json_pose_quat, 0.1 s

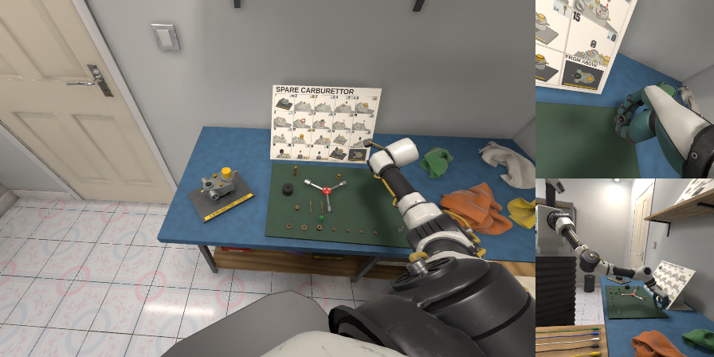R 407 -709 47, 3 -4 -100, 50 -86 5, 15, tips 15 30 124, 25 61 126, 6 59 124, -10 40 61, -21 40 55. Base. Head -26 49. Camera 68 -41 694, 58 -28 -76, -43 -90 0
{"arm": {"position": [0.407, -0.709, 0.047], "rotation": [0.025, 0.965, 0.261, 0.008], "gripper": 0.015, "thumb": [0.015, 0.030, 0.124], "index": [0.025, 0.061, 0.126], "middle": [0.006, 0.059, 0.124], "ring": [-0.010, 0.040, 0.061], "little": [-0.021, 0.040, 0.055]}, "base": [0.000, 0.000, 0.000], "head": [-0.448, 0.851]}

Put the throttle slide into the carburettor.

{"arm": {"position": [0.408, -0.709, 0.069], "rotation": [0.025, 0.964, 0.263, 0.008], "gripper": 0.001, "thumb": [0.015, 0.035, 0.123], "index": [0.023, 0.058, 0.125], "ring": [-0.010, 0.040, 0.062], "little": [-0.021, 0.040, 0.056]}, "head": [-0.446, 0.851]}
